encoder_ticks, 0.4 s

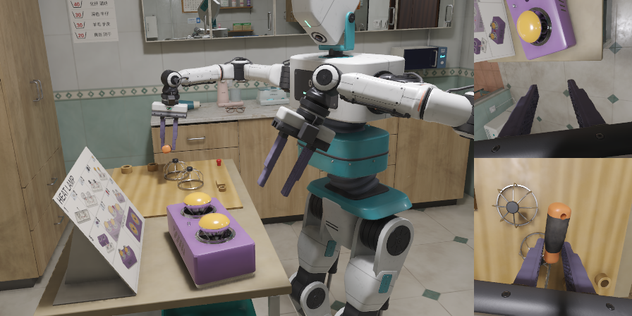R joints 100 87 -101 92 -92 83 -59, 416 -554 156, 12 -3 -99, 89 -44 12, 31. L joints 95 72 -79 131 -98 80 -48, 448 249 259, 46 -14 -88, -83 27 -48, 51. Torso joints 389. Base. Camera 955 1045 625, -44 -84 -30, -88 47 -4
3187,3042,903,3095,1002,2988,1378,31,3125,2864,1149,3535,928,2954,1506,51,389,0,0,2048

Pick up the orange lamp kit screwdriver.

3198,3020,921,3210,1091,2987,1405,0,3146,2797,1144,3554,954,2876,1428,51,390,0,0,2048
